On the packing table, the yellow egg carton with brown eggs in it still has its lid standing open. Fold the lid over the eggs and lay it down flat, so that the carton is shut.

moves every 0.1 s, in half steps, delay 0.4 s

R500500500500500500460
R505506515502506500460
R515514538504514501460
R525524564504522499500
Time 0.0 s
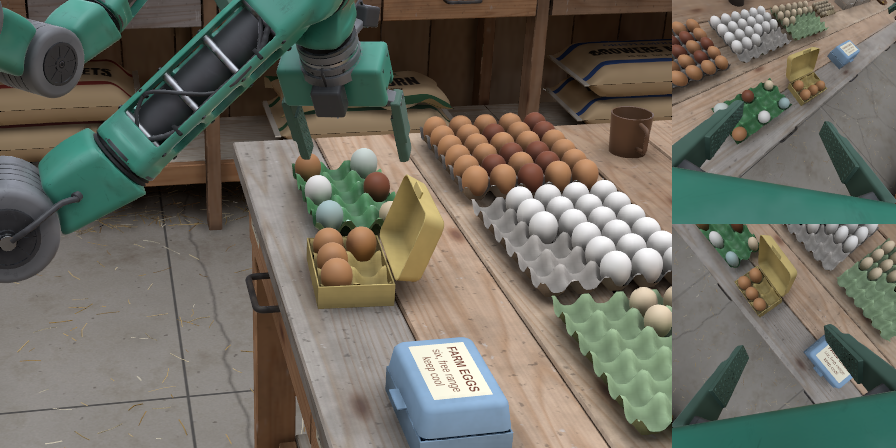C526 R506620547520588542596490475104e420619496 L476620669553568450437492423104e394620632

R531530581506530499460
R536536590508534500460
R537538593508536500460
R537536593509534498460
R535536592509534498460
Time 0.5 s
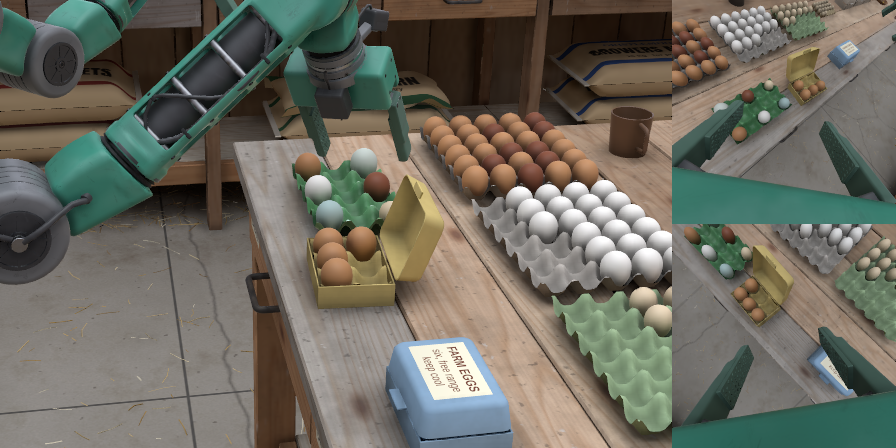C526 R510625558526587541592491462079e422621499 L476620669553568450437492423104e394620632

R536536590509534498460
R536536590508536500460
R537536593510536500466
R538534591511534498500
R532532579509530498500
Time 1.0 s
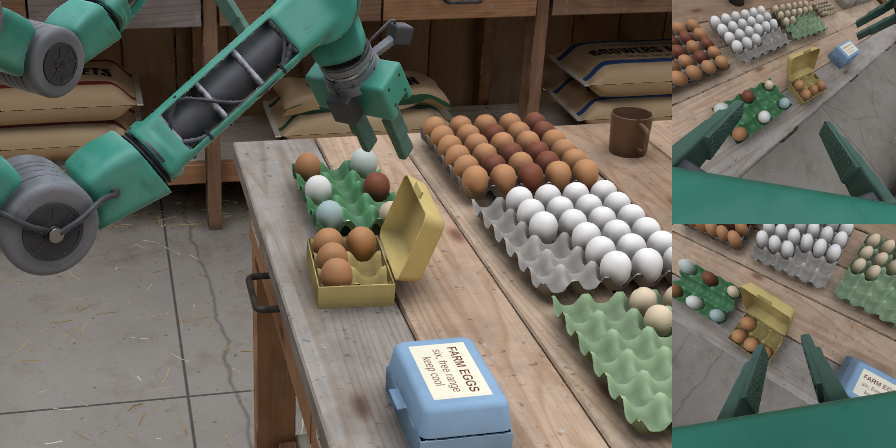C526 R518633578537585538579494438039e425622506 L476620669553568450437492423104e394620632

R526528568506526499500
R518518546504518499500
R511510527502512498500
R504504509
R502502502
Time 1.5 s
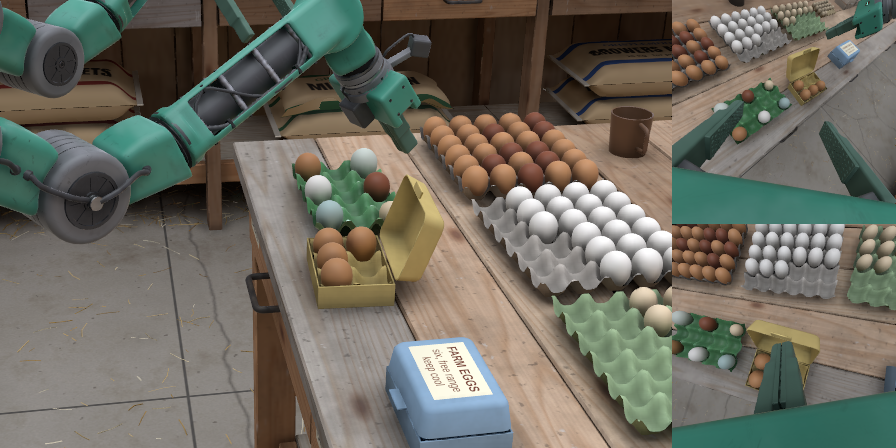C526 R527642601547582532556499417000e431618520 L476620669553568450437492423104e394620632

hold
hold
R524522503
R549546507
R567570511
R567578511
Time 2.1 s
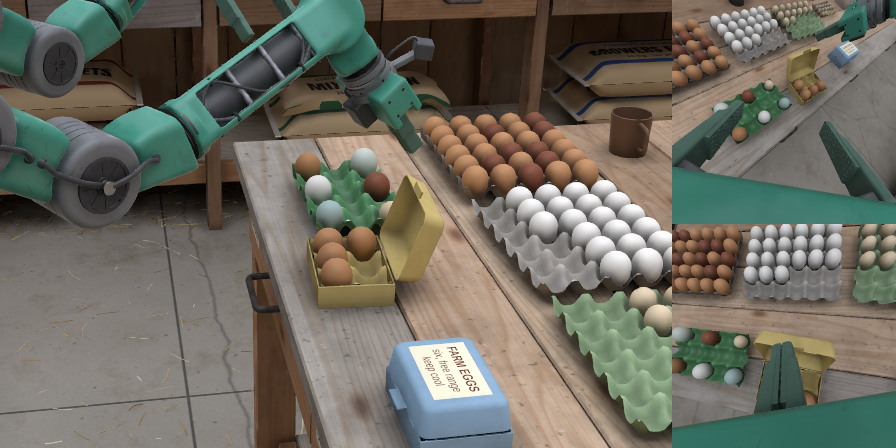C526 R529644605549582530552500415000e432617522 L476620669553568450437492423104e394620632

R557584509
R544578506
R516554503
R490530498
R470504496
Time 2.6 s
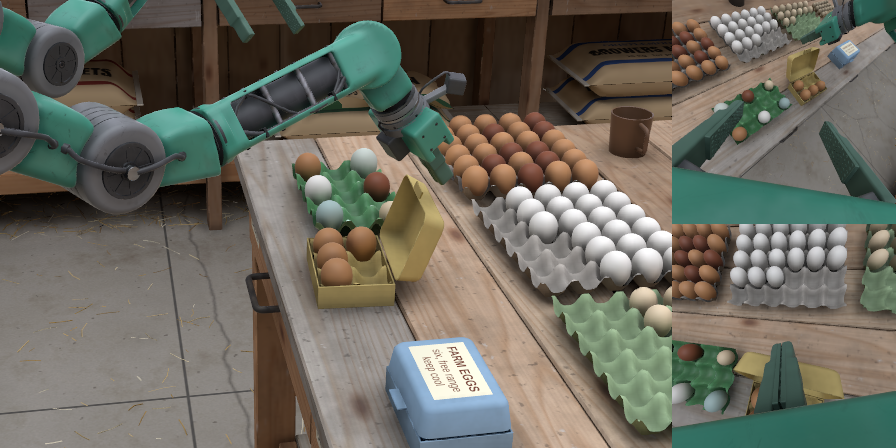C526 R541658607549582530552500415000e439614525 L476620669553568450437492423104e394620632

R460486495
R451478493500500502500
R440480493
R429486491497500504500
R425492490
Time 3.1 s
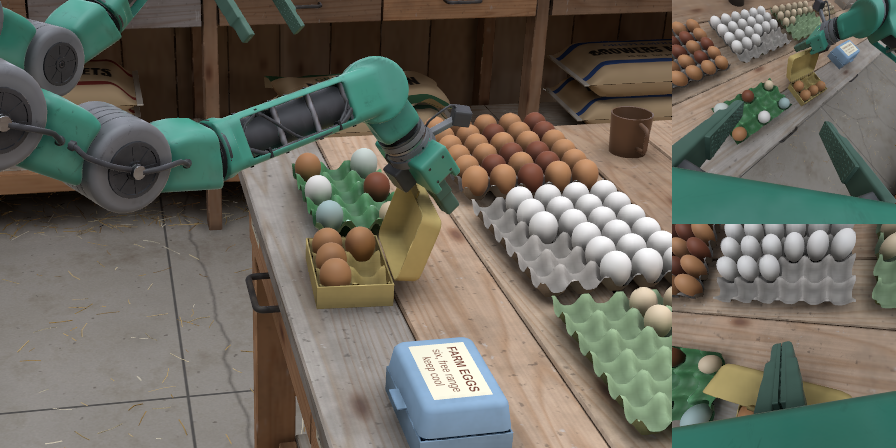C526 R542666607550581530552500415000e440614526 L476620669553568450437492423104e394620632

R425498490
R427508490500500502500
R430518491
R438524492497500504500
R446530494
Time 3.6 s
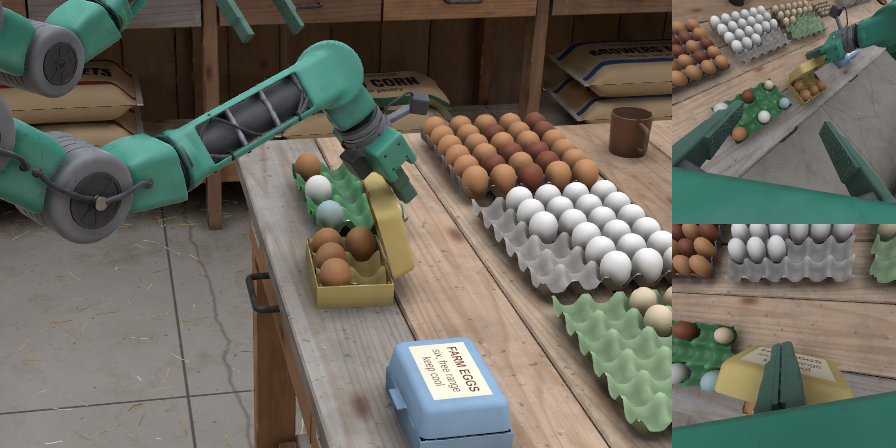C526 R524662604548583529552500414000e428622519 L476620669553568449437492423104e394620632

R454532495
R464534495500500502500
R472532497
R482526497
R486522497
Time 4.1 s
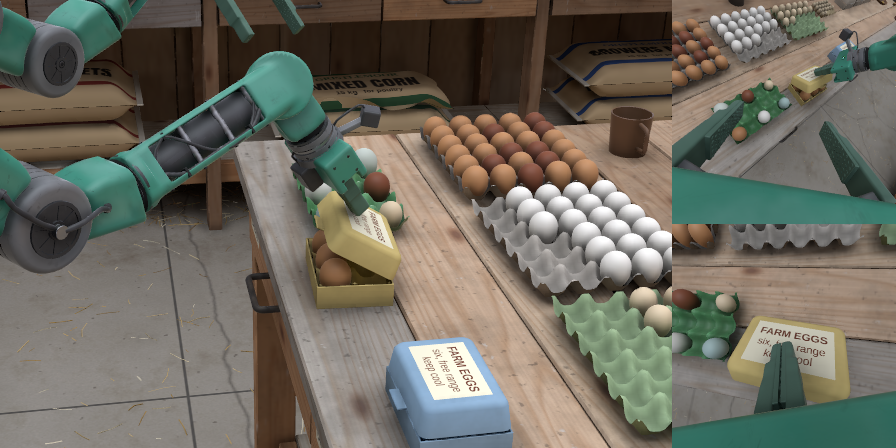C526 R510667603547584528552500414000e420627514 L476620669553568450437492423104e394620632

R492516499
R496512501
R496508499
R496508499
hold
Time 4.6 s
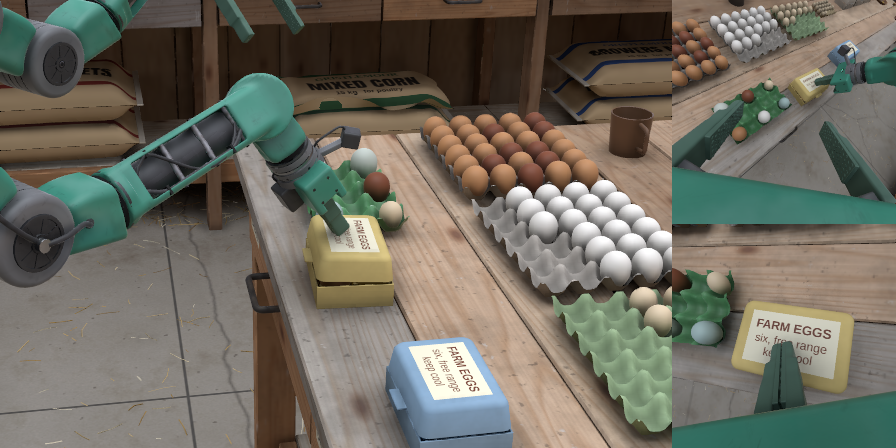C526 R504674602546584528552500414000e416629511 L475620669553568450437492423104e394620632

hold
R494484499
R493458497498500502540
R489428494500500500540
R484416489500500500540
R473414483500500500540
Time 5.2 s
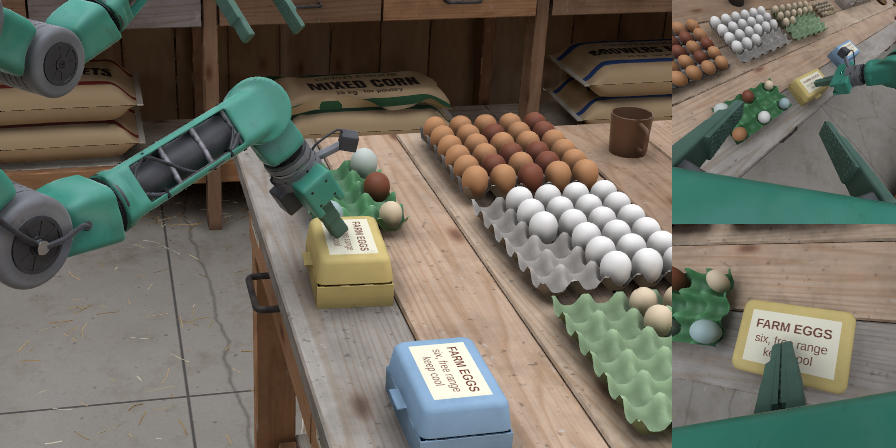C526 R504674602547584528552500414000e416629510 L476620669553568450437492423104e394620632

R463416479500500502540
R456422473500500502540
R451426470500500500540
R447440468498500500540
R451450470498500500540
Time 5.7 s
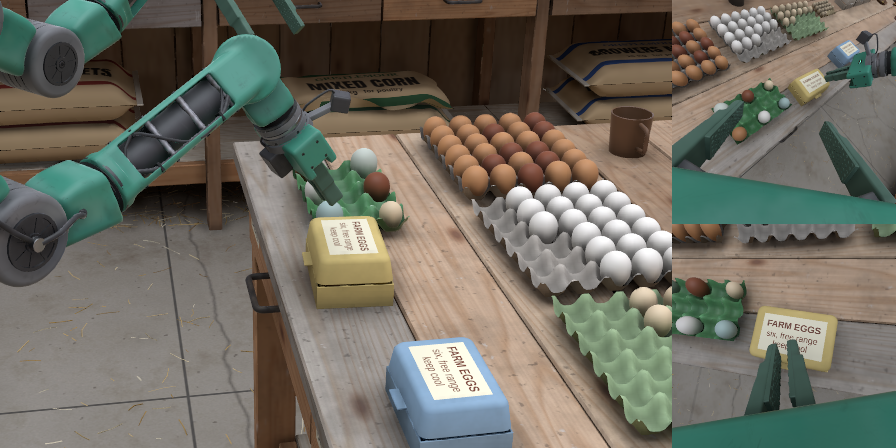C526 R500658600547584528552500415015e415628509 L476620669553568450437492423104e394620632

R460464476498500502540
R471474482500500502540
R485488491500500500535
hold
R500500500
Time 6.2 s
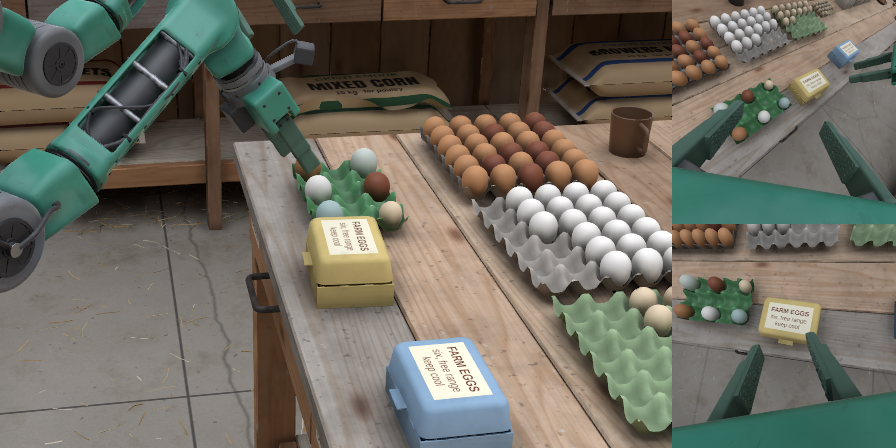C526 R487640592546584528552500415065e409628503 L476620669553568449437492423104e394620632

hold
hold
hold
hold
hold
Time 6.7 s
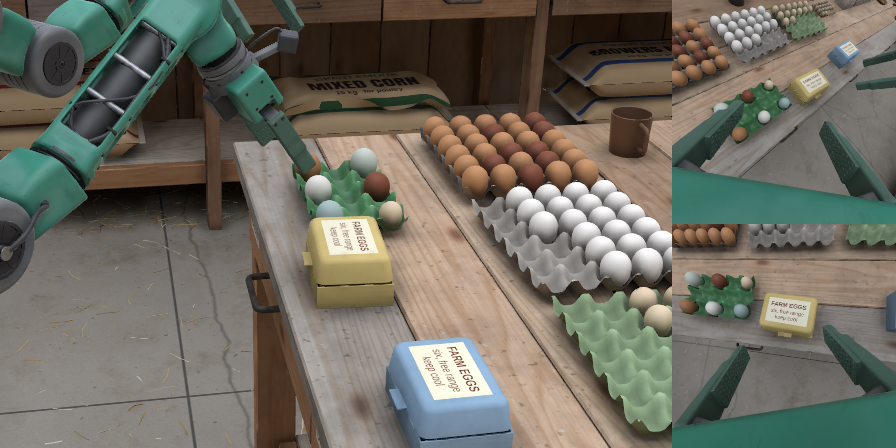C526 R484638590546584528552500415104e408628502 L476620669553568450437492423104e394620632

hold
hold
hold
hold
hold
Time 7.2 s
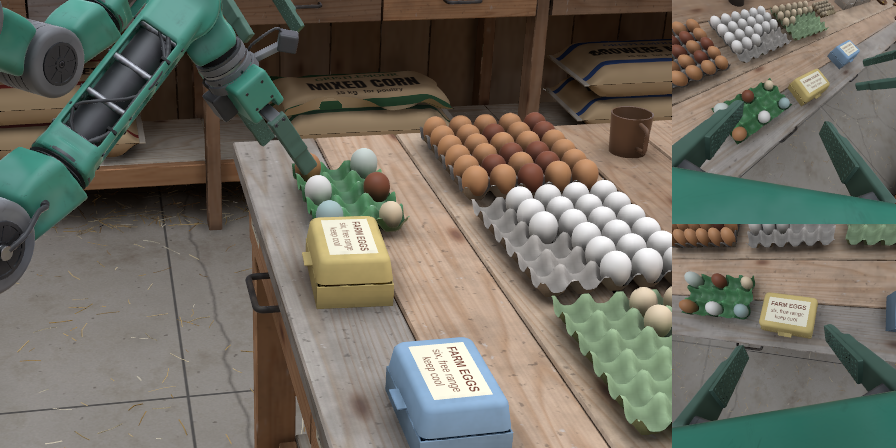C526 R484638590546584528552500415104e408628502 L476620669553568450437492423104e394620632

hold
hold
hold
hold
hold
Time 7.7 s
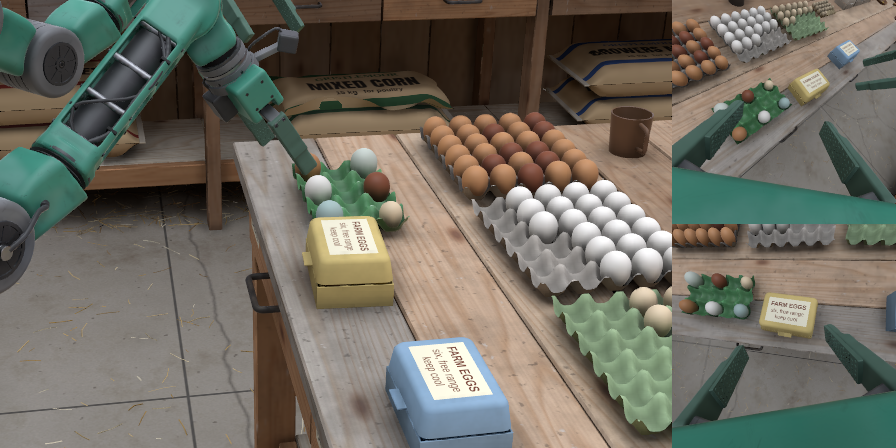C526 R484638590546584528552500415104e408628502 L476620669553568450437492423104e394620632

done
